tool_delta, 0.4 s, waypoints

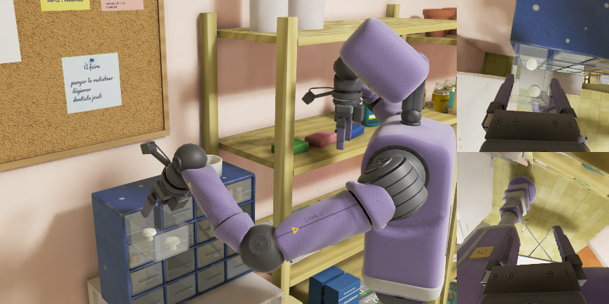R 279 358 1180, 0 100 0, 41 0 91, 68. L -152 450 998, -42 77 48, 75 0 66, 61. Camera 779, 0 31 95, 100 1 0

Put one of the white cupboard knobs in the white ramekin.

R498501500500500500500 L508501506500501500500
